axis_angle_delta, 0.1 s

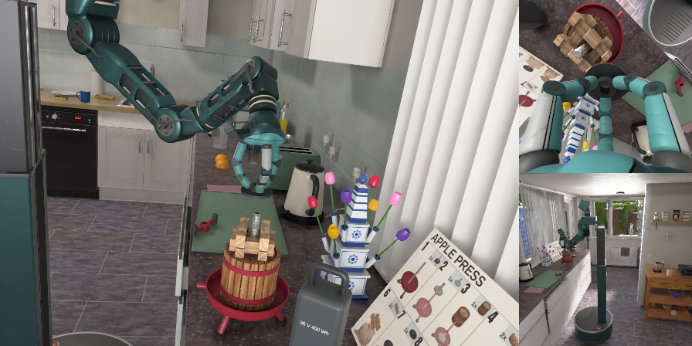R 446 -432 1151, 1 -6 -100, 3 100 -6, 26, tips 0 -21 151, 18 10 151, -19 11 151. Base. Camera 167 -1250 1452, 31 90 -30, 95 -29 12

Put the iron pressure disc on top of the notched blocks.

position: -1.2 -4.5 0.6; rotation: -0.21 0.02 -0.98 2.7; gripper: 1.1; thumb: 0.0 1.2 -0.5; index: -1.3 -0.9 -0.7; middle: 1.3 -1.2 -0.8
base: 0.0 0.0 0.0
